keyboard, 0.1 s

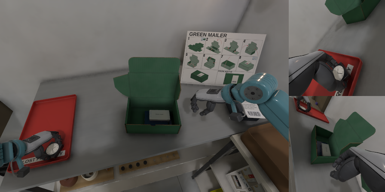R 221 453 326, 0 100 0, -70 0 72, 12, tips 15 33 125, 21 61 126, 4 60 125. L -379 570 217, 0 100 0, -24 0 -97, 50, tips 16 -15 124, 21 -79 125, 4 -79 125. Base. Head 0 48. Camera 1410, 0 74 67, 100 0 0

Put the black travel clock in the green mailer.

L> x15
